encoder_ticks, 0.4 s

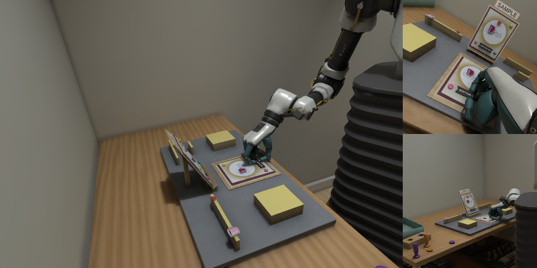R joints -21 19 119 1 -54 41, 368 -309 19, 17 15 -97, 91 -40 10, 6, tips 18 32 104, 18 62 108, 7 43 71, -10 40 62, -21 40 57. Torso joints 387. Base. Camera 917 70 484, -57 -68 -46, -73 68 -9
1808,2261,3403,2061,1430,2511,6,18,32,104,18,62,108,7,43,71,-10,40,62,-21,40,57,387,0,0,2048

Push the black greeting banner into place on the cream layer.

1796,2253,3400,2043,1451,2517,9,18,28,107,18,61,107,7,43,71,-10,40,62,-21,40,57,387,0,0,2048
